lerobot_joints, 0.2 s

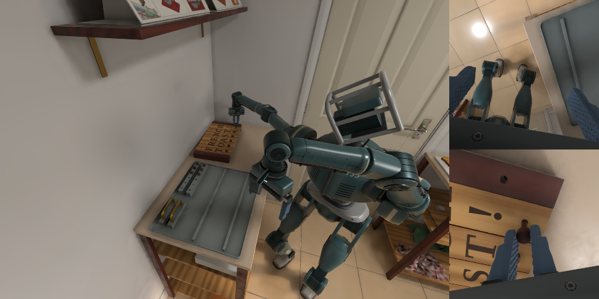R joints 95 117 -82 31 -102 94 -153, -72 -815 86, 1 0 -100, -91 41 -1, 16. L joints 138 -9 -127 46 -28 99 -136, 479 -34 359, 0 0 -100, 0 -100 0, 110. Torso joints 359. Base. Camera 814 199 854, -48 -63 -60, -79 61 -1
{"right_j1.pos": 95.4, "right_j2.pos": 116.8, "right_j3.pos": -82.3, "right_j4.pos": 30.9, "right_j5.pos": -101.7, "right_j6.pos": 94.2, "right_j7.pos": -152.5, "right_grip.pos": 15, "left_j1.pos": 138.3, "left_j2.pos": -9.5, "left_j3.pos": -126.7, "left_j4.pos": 45.8, "left_j5.pos": -27.8, "left_j6.pos": 99.0, "left_j7.pos": -136.3, "left_grip.pos": 100, "t1.pos": 359.4, "forward.pos": 0.0, "left.pos": 0.0, "turn_left.pos": 0.0}

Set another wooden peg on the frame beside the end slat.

{"right_j1.pos": 97.3, "right_j2.pos": 117.0, "right_j3.pos": -84.5, "right_j4.pos": 31.0, "right_j5.pos": -101.5, "right_j6.pos": 93.2, "right_j7.pos": -152.5, "right_grip.pos": 0, "left_j1.pos": 138.3, "left_j2.pos": -9.5, "left_j3.pos": -126.7, "left_j4.pos": 45.8, "left_j5.pos": -27.8, "left_j6.pos": 99.0, "left_j7.pos": -136.3, "left_grip.pos": 100, "t1.pos": 359.4, "forward.pos": -0.2, "left.pos": -0.1, "turn_left.pos": 0.0}
